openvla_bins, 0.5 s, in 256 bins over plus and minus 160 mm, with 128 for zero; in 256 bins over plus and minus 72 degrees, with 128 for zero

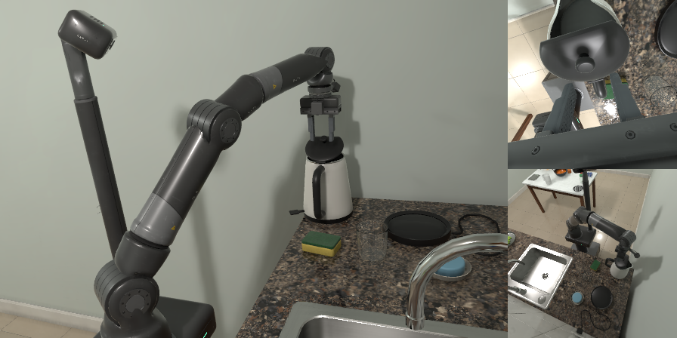R 202 -96 1314, 9 93 34, 92 5 -39, 46. Camera 657, -10 -93 -35

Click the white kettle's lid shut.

143 156 167 128 128 128 106
